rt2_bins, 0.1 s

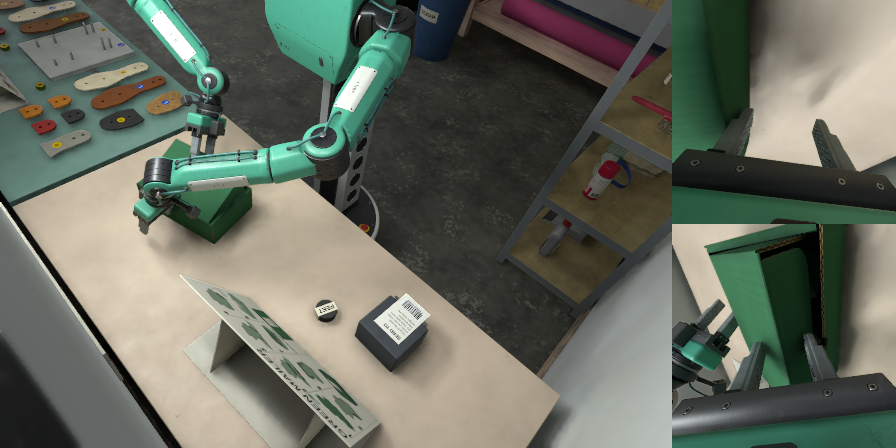R 542 17 121, 52 27 -81, -80 -17 -57, 46. L 725 57 50, 6 -33 -94, 98 21 -1, 70. Base. Camera 1036 839 987, -53 -37 -76, -67 74 11

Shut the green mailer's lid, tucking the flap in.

0 127 128 126 128 131 128 130 128 128 128 128 128 128 93 128 128 128
